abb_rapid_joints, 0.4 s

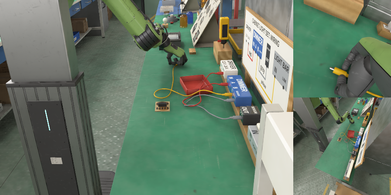R joints -7 36 93 -81 106, 392 -476 -2, 21 3 -98, -9 -99 -5, 4, tips 17 34 107, 18 61 108, 6 44 74, -10 40 66. Torso joints 792. Base. Camera -1177 -520 553, 90 12 -42, 11 -99 -6
MoveAbsJ [-7.2,35.8,93.1,-80.7,106.0], vmax, fine, tool0;
g_MoveTo 3.8;
Set_thumb [17.3,33.8,106.8];
Set_index [17.9,61.5,107.9];
Set_middle [5.8,43.7,73.6];
Set_ring [-10.1,40.3,65.7];
Set_torso [792.2];
Set_base [0.0,0.0,0.0];

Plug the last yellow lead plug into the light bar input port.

MoveAbsJ [-7.1,35.8,92.9,-80.6,106.0], vmax, fine, tool0;
g_MoveTo 1.0;
Set_thumb [17.7,36.2,104.9];
Set_index [18.6,55.5,106.3];
Set_middle [5.7,43.9,74.0];
Set_ring [-10.1,40.3,65.8];
Set_base [0.2,0.0,0.0];
